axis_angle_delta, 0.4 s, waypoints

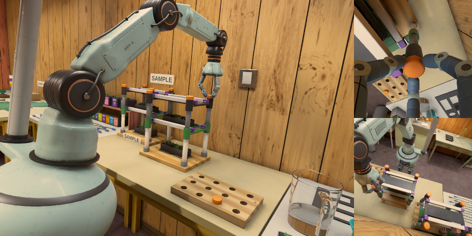R 595 -48 322, 0 1 -100, 50 -87 -1, 28, tips 0 -20 145, 20 12 145, -19 12 144. Base. Camera -312 -557 401, 78 60 -19, 62 -78 8

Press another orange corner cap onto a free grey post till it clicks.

position: -1.7 -1.3 3.1; rotation: -0.02 1.00 -0.03 0.1; gripper: 3.2; thumb: 0.0 -0.4 0.0; index: 0.3 0.1 0.1; middle: -0.2 0.2 0.1
base: 0.0 0.0 0.0
